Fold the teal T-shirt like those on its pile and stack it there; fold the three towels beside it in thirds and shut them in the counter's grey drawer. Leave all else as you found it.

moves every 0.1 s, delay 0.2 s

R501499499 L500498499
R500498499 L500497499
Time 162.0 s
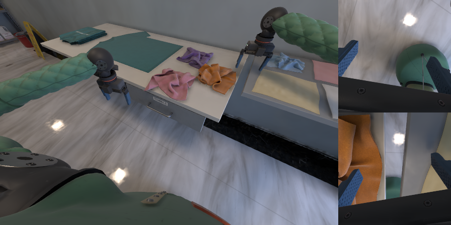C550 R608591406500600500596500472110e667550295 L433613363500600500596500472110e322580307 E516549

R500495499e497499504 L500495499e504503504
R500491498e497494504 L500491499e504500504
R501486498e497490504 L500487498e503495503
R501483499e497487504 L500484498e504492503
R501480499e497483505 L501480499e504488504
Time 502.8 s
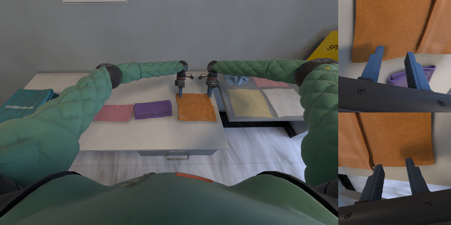C557 R577687411501590457500543590035e637576338 L519687411499591458500458409035e425595359 E500556

R495501508516500500500 L497501508515500500500
R495502506514500500500 L497502506514500500500
R495502505512500500500 L497502505513500500500
R496502503511501500500 L497503503511500500500
R496502501509500500500e499502500 L498501502509500500500
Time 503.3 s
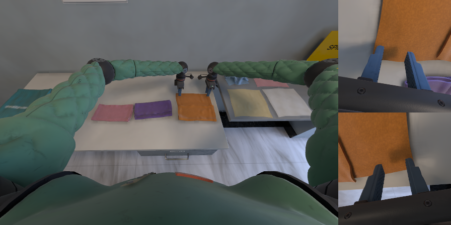C557 R574688416501599484500516599035e642574335 L518688417500599484500484401035e418589360 E500556

R497501500507500500500 L498501500507500500500
R497499499506500500500 L498500499505500500500
R498499499 L498500498503500499500
hold
hold
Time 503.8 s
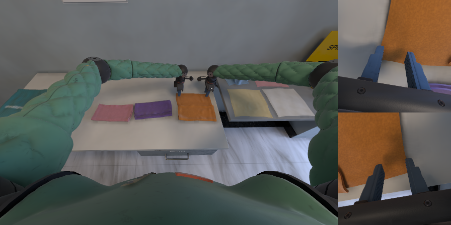C557 R573690418500600499500501600035e645573333 L517690419499600499500499400035e415588360 E500556

hold
hold
L500499499
R499503499 L499504499
R499508499 L499509499
R499512498 L499512500
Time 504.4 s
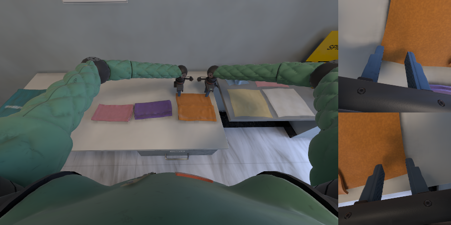C557 R573690418500600500500500600035e645573332 L518690419500600500500500400035e414588360 E500556

R499511499 L500511500
R499508499 L500508499
R499504499500500500495 L499504498500500500495
R499503498 L499504498
R500502497500500500490 L499503497500500500495
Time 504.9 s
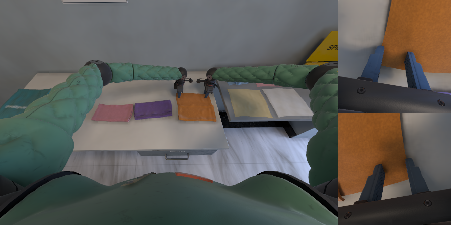C557 R573695418500600500500500600035e644576333 L518695419500600500500500400035e416591359 E500556

R500502496 L499502496
R500502496500500500496 L499502496500500500496
R499501495 L499502495
R499501495500500500495 L499502495500500500495
R500501495 L499501495
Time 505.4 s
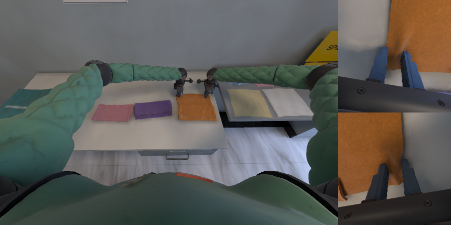C557 R573695418500600500500500600021e645576333 L518695419500600500500500400022e416592360 E500556

R500500495500500500496 L499501495500500500496
R500500495 L499501495
R500501495500500499496 L499501495500500500497
R499501495 L498501495
R499500495500500500497 L498501495500500500497
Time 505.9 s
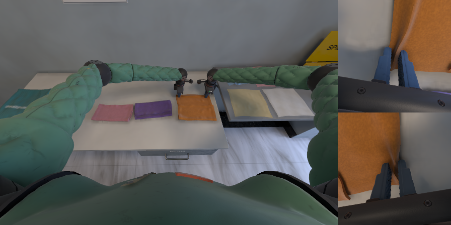C557 R573695416500600500500500600012e646576332 L518695417500600500500500400013e415591359 E500556

R500500495500500500500
R500501496 L499502496
hold
L499501497
R500501498500500500490
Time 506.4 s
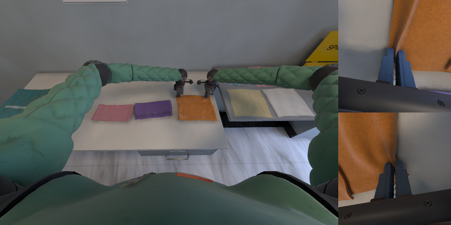C557 R573695415500600500500500600005e646576331 L518695416500600500500500400005e414591359 E500556

hold
hold
hold
L498502498
hold
L498501498
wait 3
R500500498 L498502498
hold
R500501498
L498501498
hold
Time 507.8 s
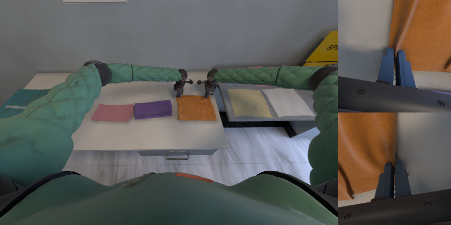C557 R573695414500600500500500600004e647576331 L518695416500600500500500400005e414592359 E500556

hold
L499502498
hold
hold
L498501498
hold
hold
L499502498
hold
L499501498
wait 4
L498502498
hold
L499501498
hold
hold
L498502498
hold
hold
L499501498
hold
hold
L498502498
hold
hold
hold
L499501498
hold
L498502498
hold
hold
hold
L498501498
hold
hold
R499496497502500499500 L499496497502500501500
R499490495503500500500 L499491495504500501500
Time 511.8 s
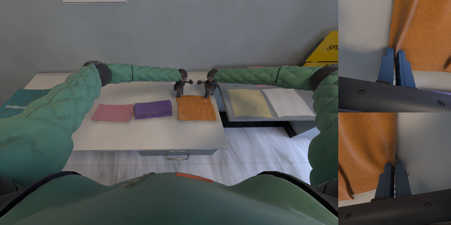C557 R573695414500600500500500600004e647576331 L518695416500600500500500400005e414592359 E500556

R500483492505500500500 L499484491505500500500
R501478488508500500500 L499478488507500500500
R500477484511500500500 L500476484510500501500
R500478481513500501500 L501478481513500501500
R501480480515500501500 L500480479516500501500
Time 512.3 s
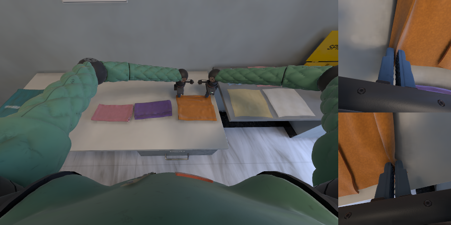C557 R573689411500600507500493600004e651573326 L518689412500600508500508400005e410588359 E500556

R501482479517500501500 L500482478517500501500e496489502
R501485477518500501500 L501485476517500502500
R501487475518500502500 L501487475518500502500
R501492475518500501500e517509474 L501492474518500501500
R500496475519500501500e514511476 L500496475518500501500
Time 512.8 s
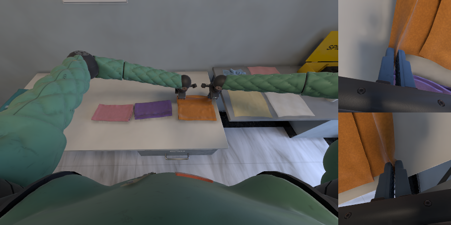C557 R574680402498594534500466594004e664571314 L519680403497594534499534406005e405581360 E500556

R500501476519500501500e512516476 L499501476518500502500
R501503477519499501500 L500504476518500502500
R501505478518499501500 L501506476518500501500
R501507477518500501500 L501507477518500501500
R501509476518500501500 L501509476517500501500e520518499
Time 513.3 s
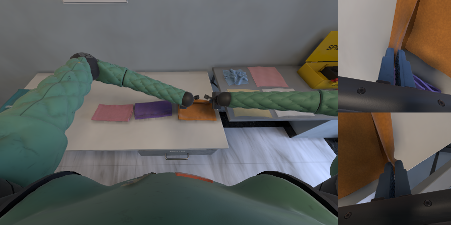C557 R574679390496579562501438579004e673577299 L519679391495578562498562422005e406584360 E500556

R501510476516500501500 L501509476515500501500
R501511478512500501500 L501512476512500501500
R500512480509500501500 L500514479509500501500
R499511485507500500500 L500511485506500501500
R499509489505500500500 L499509489504500501500
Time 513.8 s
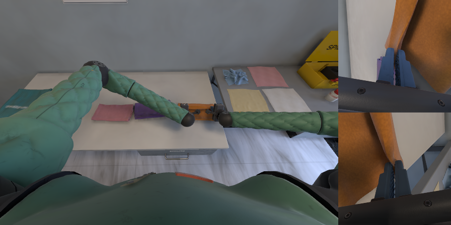C557 R575684379494559580503420559004e676587287 L520684379495559581497581441005e414593359 E500556

R499504494503500500500 L499505494503500500500
hold
hold
hold
hold
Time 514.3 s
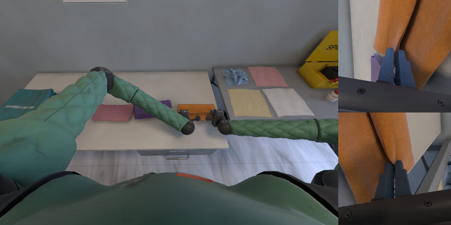C557 R575688374494553584503416554004e676591285 L520688375494552585496585447005e417598358 E500556

hold
R500499500
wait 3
R499496494501500500523 L499496494500500500522
R499494488500500500528e502496499 L499494489499500500526
R500494484497500500500 L499495484497500500500e501500500
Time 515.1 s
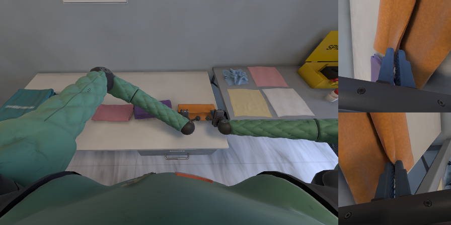C557 R575688374494553584503416554004e676591285 L520688375494553585496585447005e417598358 E500556

R499495482494500500522 L499496481494500500500e500499500
R499496475492500500500 L499496475492500500500e498502499
R499497469491500500500 L498496470491499500500e497505498
R499495469490500499500 L498496469489498499500e494506497
R498493474491500498500 L497493474488498497500e489504496
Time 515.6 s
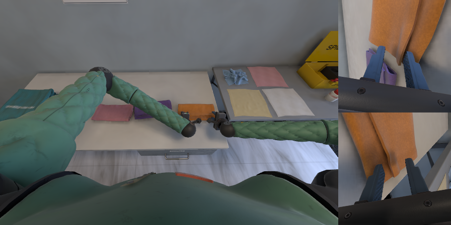C557 R575686365494560579503421561034e678587282 L520686365494560580496579439031e416598358 E500556

R496490480492501498500 L493488480487497494503e480499496
R495487485493501498500 L489483485486495493500
R493483489494501497500 L485479489486494492500
R492481491494501497500 L482477491487494492500
R491482493494501497500 L480478494487494492500
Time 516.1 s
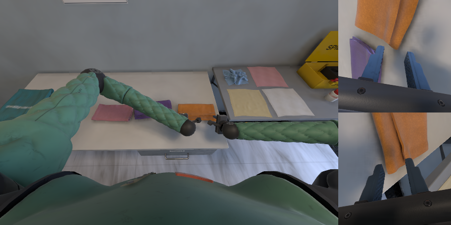C557 R574682354497571570502430571034e680583280 L517681354496577564506564423034e408599356 E500556

R492482495495501498500 L479479497488493493500
R492485497497501499500 L479482498490490494500
R492487497498500499500 L479484499492487494500e474496491
R492488498498500499500 L476486499493486494500
R491487498498500500500 L472486501493486495500
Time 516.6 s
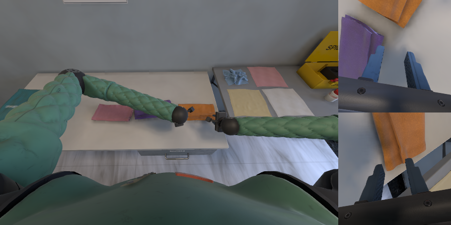C557 R571674351500577564501436577034e680581282 L508671352499589546524545414034e389596352 E500556

R490488498498500500500 L469487500493486495500
R489488497 L467485501493486495500
R488488498498500500500 L463486501493486495500e462492481
R489487498e495497513 L461486502493486495500e461489479
R489487499498500500500 L460487503493486496500e460490477
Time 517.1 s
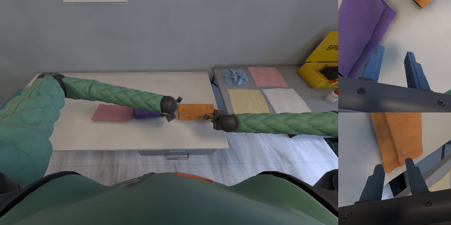C557 R566668351500579561500439579034e679580285 L493664353497594534549531419034e372595344 E500556

R488489498 L461487503494487496500e463489476
R489490499499500500500 L465489502494489496500e466490477
R491491499499500500500 L468490503495490496500e471489479
R492492499 L472492503496491497500
R493493499499500500500 L476492502497493498500
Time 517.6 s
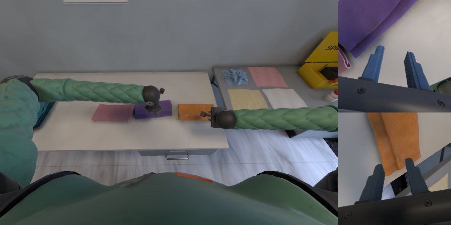C557 R561663351500581559500441581034e678579290 L474658354499597522569517429034e353589332 E500556

R494494499 L480494502497495498500
R495495499 L484495502498496498500
L491497501
hold
hold
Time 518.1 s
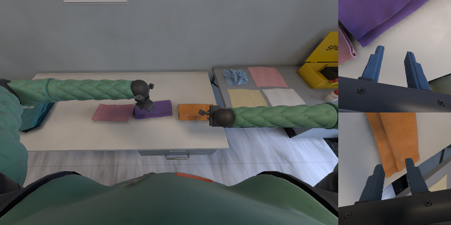C557 R559661351500582558500442582034e676579293 L464655356500598518576511436034e342585323 E500556

hold
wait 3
L499500499
hold
hold
hold
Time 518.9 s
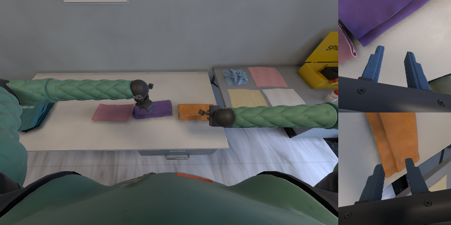C557 R559661351500581558500442581034e676579293 L464656356500598518576511436034e341585323 E500556

B497501500
B489504499
B478508499
L498497496500500500500 B466512499
B454516499
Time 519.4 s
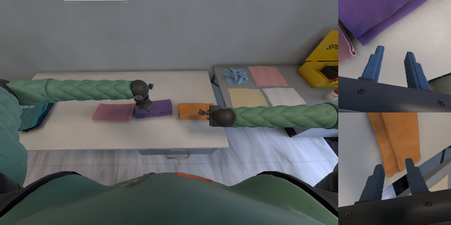C557 R559661350500582558500442582034e676579293 L464656355500599517576511436034e341585322 E500556

L498497495 B447519498
B439521498
B436522498
B435523498
B438523497
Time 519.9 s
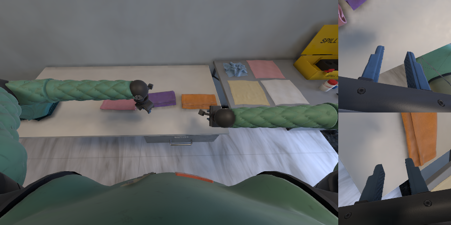C557 R559660350500581558500442581034e678579296 L464655355500598517576511436034e342585325 E500556

B442520498
B449518498
B457515499
B469511499
R500500501 B481507499
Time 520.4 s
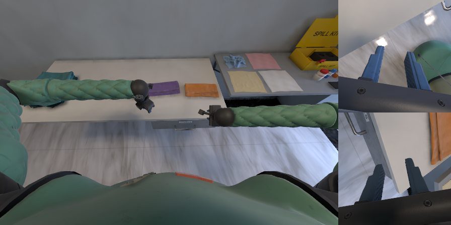C557 R559660351500581558500442581034e677579297 L464656357500599517576511436034e343585326 E500556

hold
hold
L501499500
hold
hold
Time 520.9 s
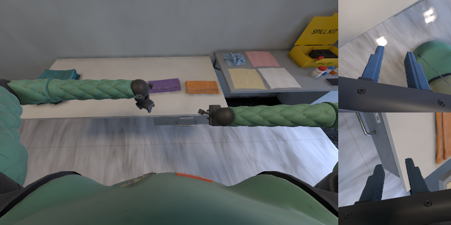C557 R559661352500582558500442582034e676579294 L464656357500599517576511436034e342585323 E500556

hold
hold
hold
hold
hold
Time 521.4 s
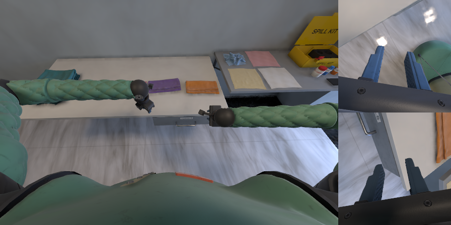C557 R559660351500581558500442581034e676579294 L464655356500598517576511436034e342585323 E500556

R498501498
R497503497501500500500 L499498498
R496504497
R496504498501500500500
R496503498
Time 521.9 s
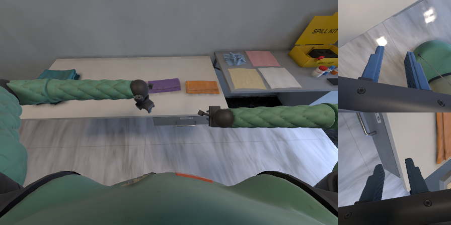C557 R558662350500581558500442581034e676580294 L464656356500599517576511436034e341585323 E500556

R497504498501500500500
R497504498
R497504498
R496503498501500500500
R496504498
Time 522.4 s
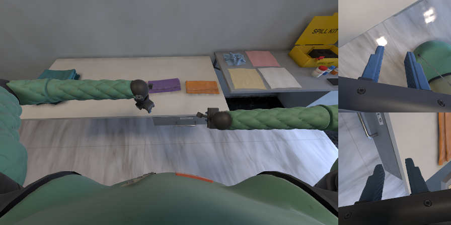C557 R557664350500580559501441580034e675582295 L464656356500599517576511436034e341585323 E500556

R496504498501500500500
R497504498
R497504498
R497504498501500499500
R497504498
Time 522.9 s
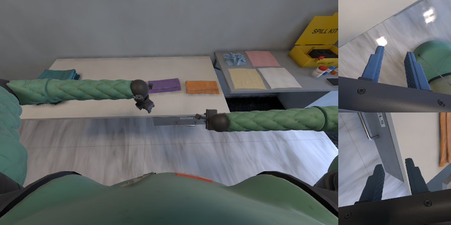C557 R555667349500580560501440580034e673585296 L464656356500599517576511436034e342585323 E500556

R496504498501500500500
R496504499
R496504498501500500500
R497504498
R497504498501500500500
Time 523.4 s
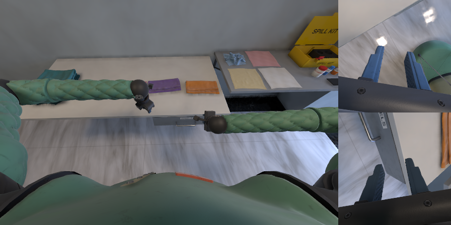C557 R554670349500579561500439579034e672587297 L464656356500599517576511436034e342585323 E500556

R497504499
R497504499501500500500
R497504499
R496504498501499500500
R496504498
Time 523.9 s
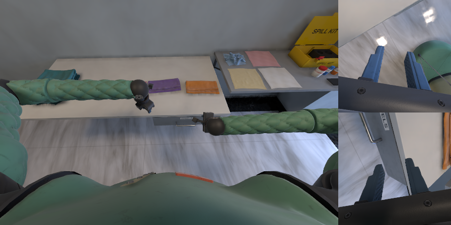C557 R553672349500578563500437578034e671590298 L464656356500599517576511436034e342585323 E500556

R497504498501500500500e495502507
R497504498
R496503499501500500500
R497504499
R497504499501500500500
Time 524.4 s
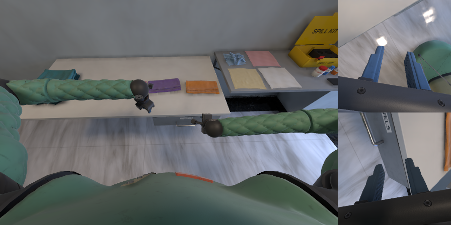C557 R551675348500577563500437577034e669591299 L464655356500599517576511436034e342585323 E500556

R497504498
R497504498501500500500
R497504499
R497504499501500500500
R497504499
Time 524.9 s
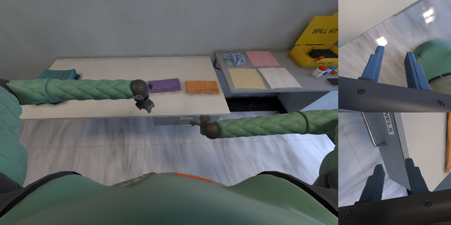C557 R550678348500576565500435576034e668594300 L464655356500599517576511436034e342585323 E500556

R497504499501500499500
R497504499
R497504498501500500500
R497504498
R497504499501500500500
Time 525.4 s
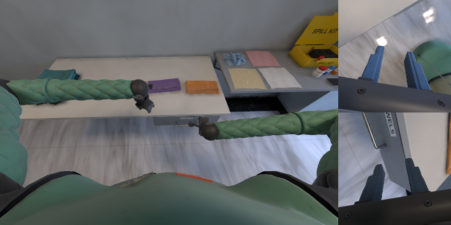C557 R548680348500576565500435576034e666596301 L464655356500599517576511436034e342585323 E500556

R497504499501500500500
R497504499501500500500
R497504499501500500500
R497504499
R497505498501500500500
